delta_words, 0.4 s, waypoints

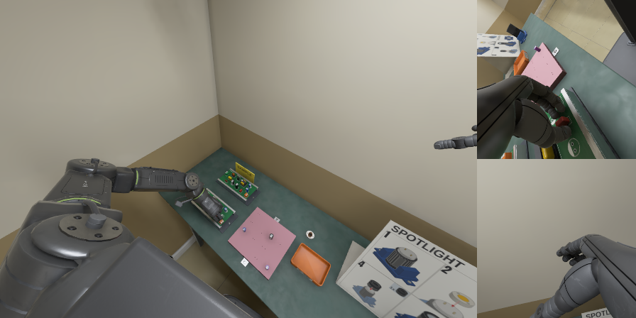R 351 175 212, -27 68 68, 93 1 36, 81, tips 13 -10 103, 18 89 104, 3 90 105, -11 90 102, -24 88 86. L -102 713 342, 14 98 14, -76 1 65, 18, tips 12 -25 104, 20 -56 105, 6 -55 105, -8 -34 51, -18 -33 47. Base. Camera 757, 0 72 69, 100 0 0

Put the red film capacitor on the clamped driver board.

R right 0 L up 4 close 1t500500500i500501500m500500500r500501502l501500502 B500500500
